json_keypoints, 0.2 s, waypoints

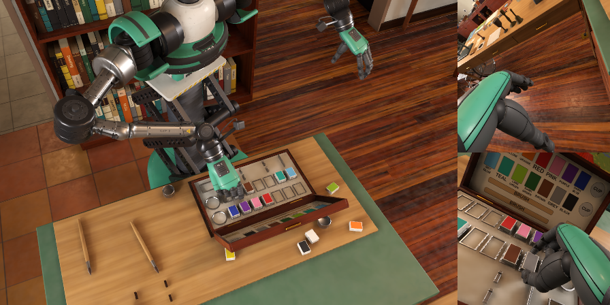R 465 -226 36, 13 20 -97, 92 -40 4, 17, tips 16 24 124, 16 67 125, 6 45 63, -10 43 56, -22 42 51. L 447 343 149, 1 0 -100, -100 -1 -1, 96, tips 15 12 123, 21 -106 124, 4 -106 125, -13 -107 122, -28 -104 102. Base. Camera 903 -722 1075, -42 44 -79, 72 69 0
{"right": {"points": [448.7, -250.3, 152.8, 447.7, -218.5, 35.7, 481.3, -233.2, 37.2], "thumb": [15.8, 24.0, 123.9], "index": [15.9, 66.7, 124.9], "middle": [6.2, 44.7, 62.7], "ring": [-9.9, 43.1, 56.1], "little": [-21.8, 41.8, 50.6]}, "left": {"points": [445.4, 342.4, 268.6, 388.6, 342.5, 148.1, 504.6, 343.1, 149.2], "thumb": [15.1, 12.0, 123.1], "index": [21.1, -105.7, 124.2], "middle": [4.0, -106.2, 125.3], "ring": [-12.5, -106.9, 121.6], "little": [-28.1, -104.4, 102.2]}, "base": [0.0, 0.0, 0.000]}

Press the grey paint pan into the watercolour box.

{"right": {"points": [451.1, -250.7, 151.9, 455.7, -222.1, 34.9, 475.7, -230.9, 35.6], "thumb": [16.8, 45.8, 118.1], "index": [18.4, 47.4, 118.9], "ring": [-10.0, 43.3, 56.1], "little": [-21.5, 41.8, 50.5]}, "left": {"points": [448.7, 342.5, 267.9, 390.7, 342.4, 147.9, 506.7, 342.4, 147.8]}, "base": [0.1, 0.0, 0.000]}
